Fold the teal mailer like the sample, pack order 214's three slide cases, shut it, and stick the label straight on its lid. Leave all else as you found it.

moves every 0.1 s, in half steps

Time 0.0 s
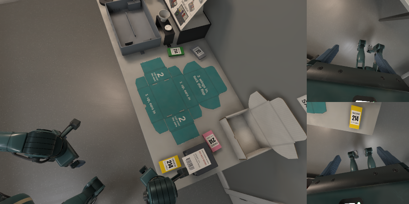C569 R510670235500600500568500427110e523628162 L435670263500600500568501426110e360616263

hold
R500496500 L500496500
R500486500e500486500 L500486500e500486500
R500470500e500470500 L500470500e500468500
R500458500e500458500 L500458500e500458500
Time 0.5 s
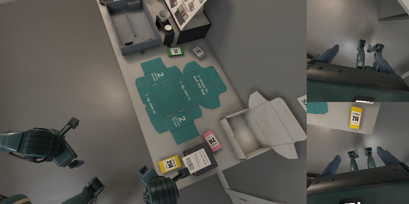C569 R510666235500600500568500427110e523625162 L435665263500600500568501426110e360613263

R500450500e497454501 L500450500e501456498
R500450500e497456501 L500450500e501456498
R500454500e500458500 L500454500e500458500
R500460500e500460500 L500460500e500458500
R500458500e500458500 L500460500e500458500
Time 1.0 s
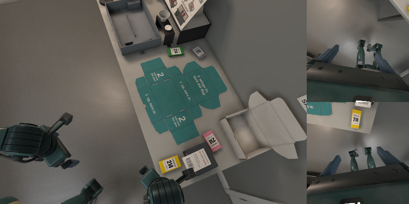C569 R510653235500600500568500427110e522613162 L435652263500600500568501426110e360601263

R500460500e500458500 L500460500e500458500
R500460500e500458500 L500460500e500458500
R500460500e500458500 L500458500e500458500
R500458500e500458500 L500458500e500458500
R500462500e501460498 L500462500e499460502
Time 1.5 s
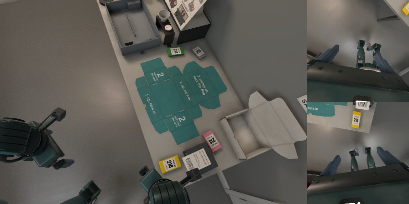C569 R510642235500600500568500427110e522602162 L435641263500600501567501426110e360590262

R500472500e505464498 L500474500e500462504
R500488500e503480499 L500488500
hold
hold
hold
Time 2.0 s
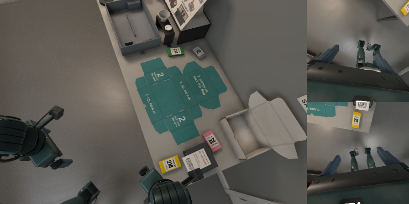C569 R510639235500600500568500427110e523597162 L435639263500600500568501426110e360585263

hold
L500498500
B500501500
B501503499
B502506497
B503509496
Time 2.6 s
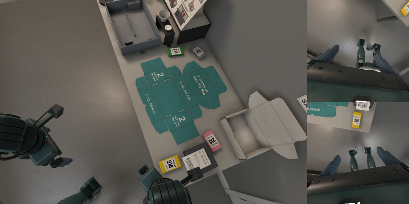C569 R510639236500600500568500427110e522597162 L435638264500600501567501426110e360585264

B503511496
B504513495
B505516493
B506519492
B507521491
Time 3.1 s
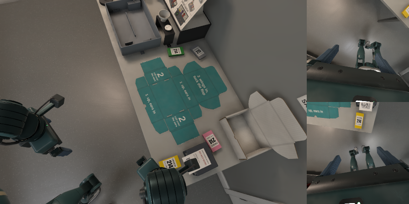C569 R508639242500600500566500425110e519597167 L433638272500600501565501424110e359585273

B507523491
B507525490
B508527489
B509529488
B510531488
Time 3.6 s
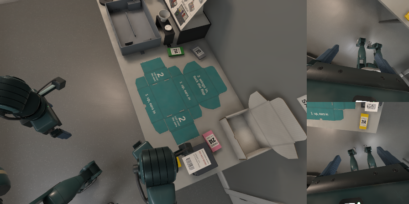C569 R505639250500600500563500423110e513597176 L432639283500600501563501422110e357585288

B511533487
B511534486
B511535485
B511537485
B512538484
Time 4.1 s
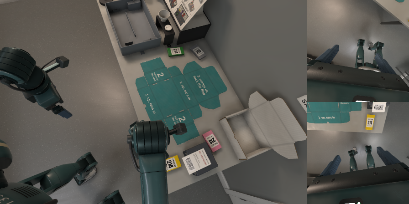C569 R501639265500600500559500419110e505597189 L430638302500600501558501418110e356585309

B512538484
B512539484
B513540484
B513540484
B513540484
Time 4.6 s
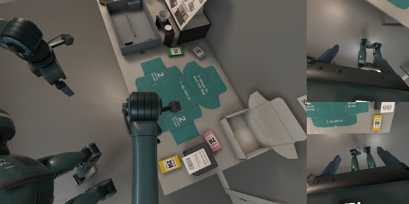C569 R498639280500600500554500416110e498597204 L429639321500600501553501415110e356585332

B513541483
B513541483
B512540484
B512539484
B512538484
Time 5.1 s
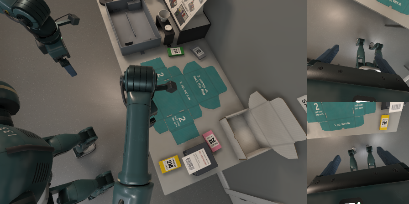C569 R496639295500600500548500412110e491597220 L430638340500600501547501412110e357585357

B512538484
B512537485
B512536486
B511535486
B510533486
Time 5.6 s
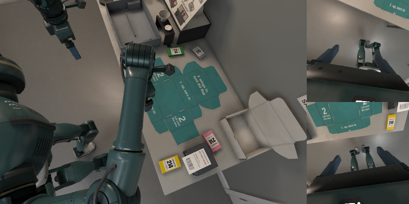C569 R495639308500600500544500410110e486597234 L431639356500600501543501410110e360585379

B510531487
B509530488
B509528489
B508525490
B507523490
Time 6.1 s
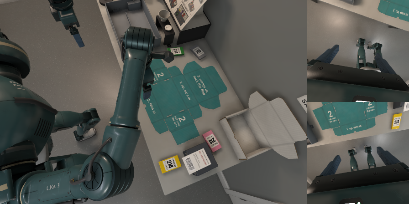C569 R495639320500600500540500408110e482597246 L433639372500600501539501408110e363585396

B506521491
B506519492
B505517494
B504514494
B504511495
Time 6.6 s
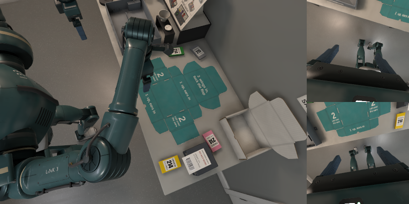C569 R495639327500600500537500407110e480597253 L435639380500600501536501407110e365585406

B503509496
B502507498
hold
hold
hold
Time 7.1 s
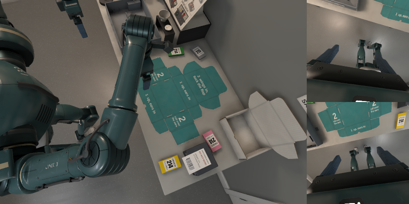C569 R495639328500600500537500407110e479597256 L435638382500600501536501407110e366585410

hold
hold
hold
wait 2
R497500501502500501500
R493502505506500505500
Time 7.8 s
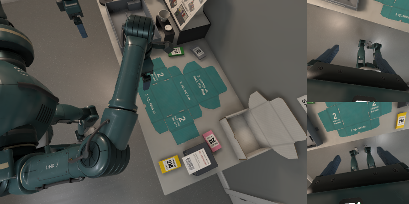C569 R495639328500600500537500407110e480597255 L435639382500600501536501407110e366585409

R485504510510502512500
R478506516514504516500e506508489
R472504519520506522500e508508481
R466500523524506528500e511514479
R461494527528508533500e514522473
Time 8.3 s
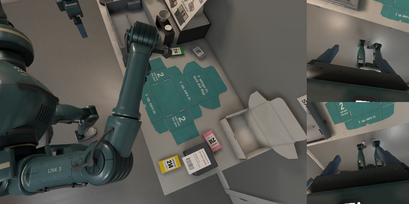C569 R488640333483597515531520407110e482600252 L435638382500600501536501407110e366585409

R455486530531512539500e515524472
R453474530533516544500e513526466
R455462530537520551500e515530463
R458446528538522556500e515534458
R466432525537526562500e512536455
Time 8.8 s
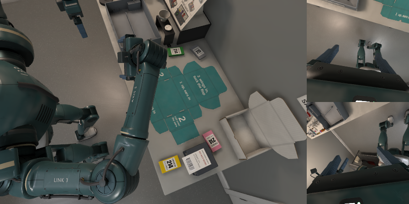C569 R476631341450572548500556417110e485607242 L435638382500600501536501407110e366585409

R479418518537528567500e511538454
R494406511536532573500e508538450
R515396501533534578500e505542444
R537394490531536584500e502546445
R559396477528538589500e498546440
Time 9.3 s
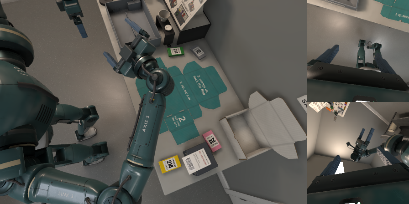C569 R477606343441511580436554446110e487617228 L435639382500600501536501407110e366585409

R580406463523538593500e492544437
R600422451520536596500e488542437
R615444440518534600500e483542437
R624470432514532602500e479542437
R625498425511530605500e475540440
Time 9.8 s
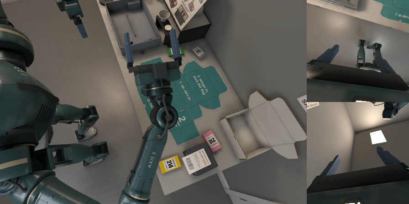C569 R505588329487462591404482479110e483628212 L435639382500600501536501407110e366585409

R618524422506526605500
R605550420503522603500
R592574419503520603500
R571592424499518601500
R548608430497514600500e458514451
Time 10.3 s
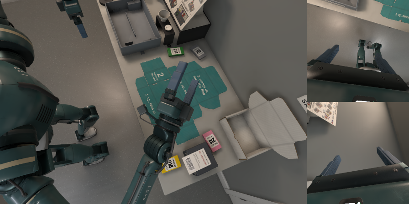C569 R531604308541476588458409494110e474636196 L435638382500600501536501407110e366585409

R525622434495512601500e460522456
R508636441492510602500e463518463
R494634447491510599500e468510470
R481628454489510594500e477506479
R472616458487510586500e484508487
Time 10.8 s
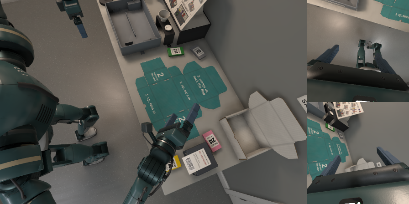C569 R532638293549528583547412501110e465640186 L435639382500600501536501407110e366586409

R465604459485512580500e490508493
R457592462486510574500e490508493
R451580463487510568500e490508493
R449566464486508561500e490506493
R450552467488506553500e490506493
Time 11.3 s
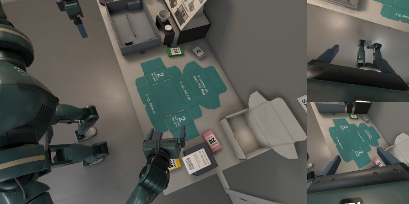C569 R520661282525564573592460503110e462642184 L435638382500600501536501407110e366585409

R452542470489506546500
R458536473489506539500
R465526477490504533500
R469518482493502526500
R476514485494502520500
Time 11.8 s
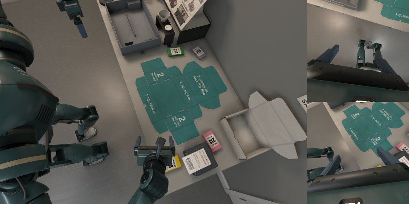C569 R510669275504575566600494501110e460642182 L435639382500600501536501407110e366585409

R484510492495500513500
R493504496
hold
hold
hold
hold
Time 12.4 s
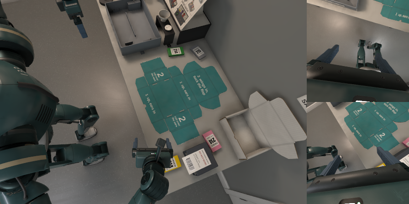C569 R507671274499576564600500501110e460642182 L435638382500600501536501407110e366585409

L500502500498498499500
L501502498492492498500
L501504498486484497500
L502506496482478495500e483512507
L503508495478474495500
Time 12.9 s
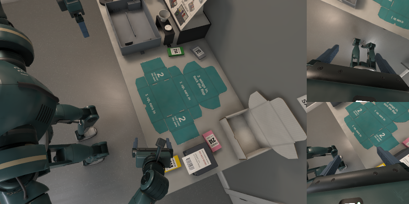C569 R508671274499576564600500501110e460642182 L435640381503599490547490412110e363587411

L505508494471468496500e476522512
L508506493463460494500e472528515
L512504490457454496500e467536519
L516502490450450496500e468544522
L523500491445446498500e468550522
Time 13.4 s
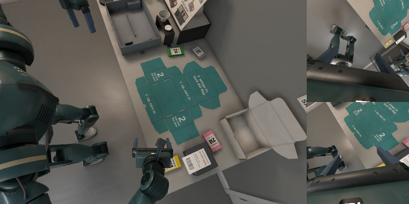C569 R508671274499576564600500501110e460642182 L439641379518588457575459448110e356596416

L528496494438442502500e468554522
L531492496431438507500e471562521
L538488502425438510500e474566520
L544486507417438515500e480576521
L549486514410438521500e483586520
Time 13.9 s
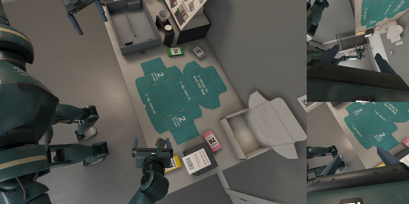C569 R508671274499576564600500501110e460642182 L447639379544554428588456520110e348613421

L554492522402442528500
L557500525398448535500e499590515
L562512528393452541500e507588513
L566526525389460548500e515594510
L567548519383468556500e529598504
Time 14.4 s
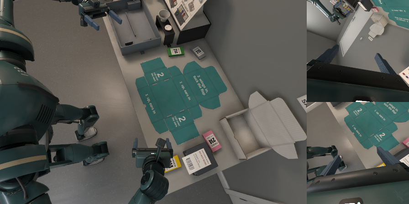C569 R508671274499576564600500501110e460642182 L465641386573496431562546564110e349638425

L571566506379478563500e540594501
L575586490374484572500e547592496
L580594472373490578500e559588490
L581596457380492582500e567574488
L579582449392494581500
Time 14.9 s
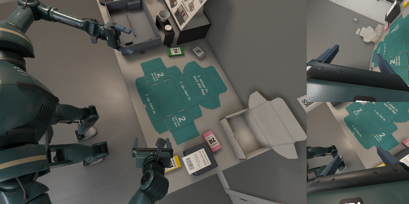C569 R508671274499577564600500501110e460642182 L486663380588487454500596473110e363662423

L574566444406492580500
L567550445422490576500
L556536448435488572500e577498495
L544530451446484569500e576484497
L530526455457480565500e572476497
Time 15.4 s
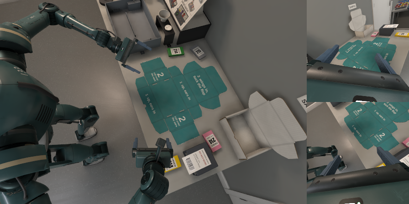C569 R508671274499577564600500501110e460642182 L502674365590521462457543421110e384665421

L519524456462478564500e571472494
L510524460468476560500e570466491
L501522464476474555500e565460491
L492520471482472552500e559456490
L483516480489470546500e554456488
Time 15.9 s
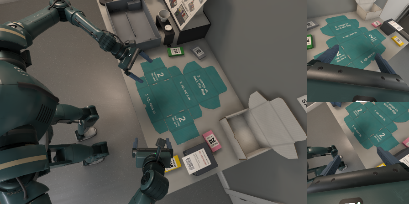C569 R508670274499576564600500501110e460642182 L504680355578556472466499406110e402656419

L481512490494468542500e550454486
L478510495498468538500e542456488
L477506501501468532500e539454486
L476502508504470527500e531454489
L477498510507470522500e526462489
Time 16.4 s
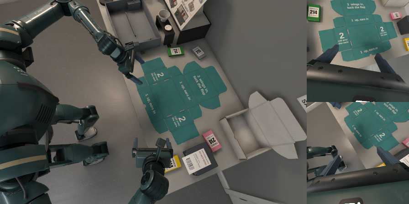C569 R508671274499576564600500501110e460642182 L498682354563577490494492401110e413644416

Re502506501 L478496511509474518500e523466487
L480494512509478514500e519466490
L485494512506480510500e513472493
L487494511505484507500e510480494
L491496509503488506500e509484491
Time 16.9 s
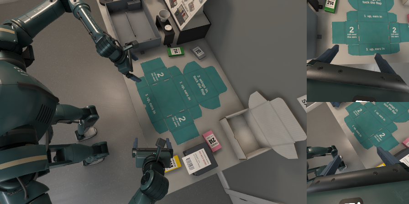C569 R508671274499576564600500501110e460642182 L493681358553584507516499401110e418636413

L495498504503492504500e507492495
L497500501
hold
hold
R518516518505514521500 L540526496500494504489
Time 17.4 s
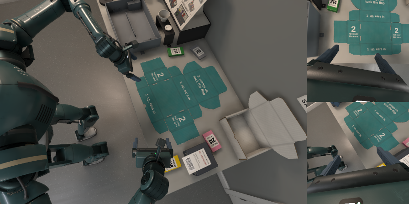C569 R508671274499576565600501500110e460642182 L493681358552585510519500402110e418635413

R535530536511526544496 L579552492498488508478
R547540545512530554500 L599568488497486510500
R548536543512532551500 L596566489498486508478
R543534543512532551500 L594562488499486506500e561526422
R543536543513532549496 L594560488498486508485e561524410
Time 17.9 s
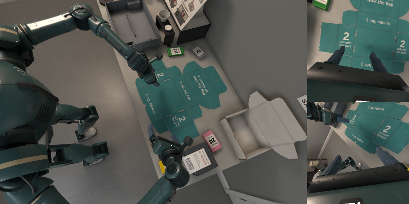C569 R519680286484565575584549475102e471651194 L518698355543589514532500405072e434643396

R542534540512530547500 L590558488498488508500
R538528536512526542500 L581550488497490505500
R538526536512526542500 L564554490498492504500
R543530538511528544500 L540570492
R539528534509524539500 L521578495
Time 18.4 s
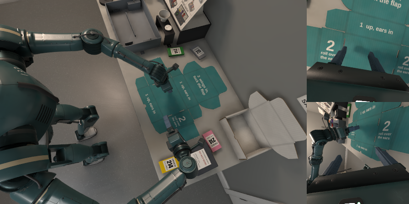C569 R531688296480549585549580465102e478659207 L535715353537592516538500408065e445651372

R519514519505514521497 L507568499
R504502505502506505497 L502546501
L500532500
hold
hold
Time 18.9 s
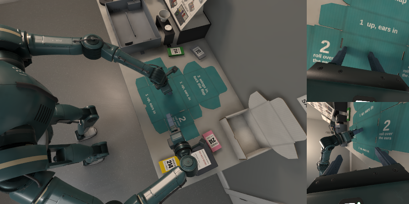C569 R531689298482547586543583464099e478661210 L535720353539591515538499408064e445655368

R504504500
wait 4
R506504501
R509506500
R508506502
hold
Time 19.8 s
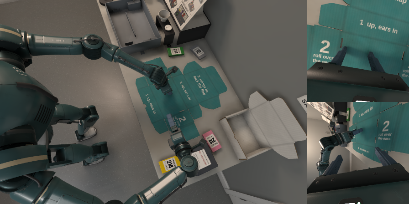C569 R532689298482547586543583464099e479661211 L535720353539591515538499408064e445655368

R506504501
hold
L496530500
L477530497
L453530496e486504549
L431530493
